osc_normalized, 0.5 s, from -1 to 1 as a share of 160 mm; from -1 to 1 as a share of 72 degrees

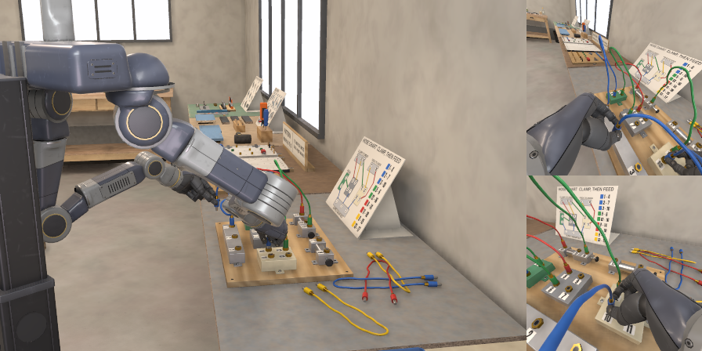R 591 -34 937, 29 51 -81, 86 -50 -1, 1, tips 14 37 124, 15 60 125, 6 45 63, -10 43 56, -22 42 51. L 535 134 1034, 49 -54 -68, -74 -67 0, 2, tips 13 -36 124, 16 -59 126, 7 -45 63, -10 -43 55, -22 -42 51. Base. Camera -515 -1147 1524, 68 69 -25, 71 -70 -1

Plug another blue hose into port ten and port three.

[-0.006, -0.002, -0.047, 0.000, 0.000, 0.000, 1.00, 0.003, 0.036, -0.026, 0.009, -0.038, -0.025, 0.000, 0.000, 0.000, 0.000, 0.000, 0.000, 0.000, 0.000, 0.000, 0.000, 0.000, 0.000, 0.000, 0.000, 0.000, 1.00, -0.010, 0.000, -0.002, 0.000, 0.000, 0.000, 0.000, 0.000, 0.000, 0.000, 0.000, 0.000, 0.000, 0.000, 0.000, 0.000, 0.000, 0.000]
